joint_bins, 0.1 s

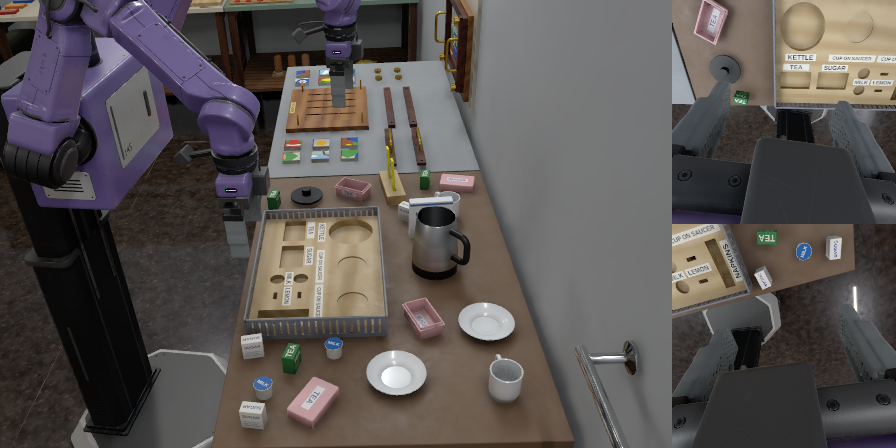R joints 162 -14 -22 109 41 -72 -12, 454 -325 336, 0 0 -100, 7 -100 0, 94. L joints 154 0 12 84 18 -83 36, 541 169 373, 0 0 -100, -2 -100 0, 92. Torso joints 765. Base. Camera 769 -1174 937, -16 82 -56, 99 16 -5

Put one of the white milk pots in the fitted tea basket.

120 131 133 123 125 135 117 157 124 132 125 136 120 142 116 213 128 128 128 128
